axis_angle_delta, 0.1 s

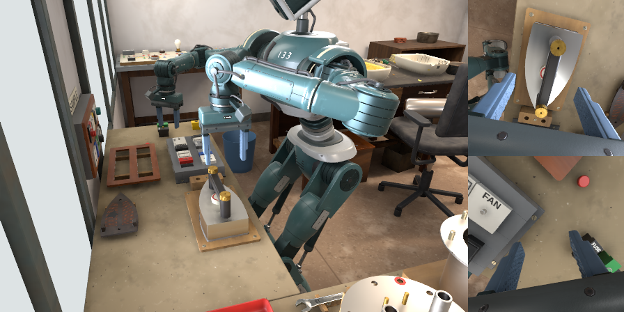R 424 -263 81, 2 -1 -100, 76 -65 2, 57. L 399 297 195, 0 0 -100, 99 -11 0, 75. Base. Camera 649 979 560, -33 -83 -45, -93 37 0

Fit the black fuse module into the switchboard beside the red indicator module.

right position: 0.4 -4.4 -0.5; rotation: -0.03 0.01 1.00 16.9
left position: 0.0 0.0 0.0
base: 0.0 0.0 0.0
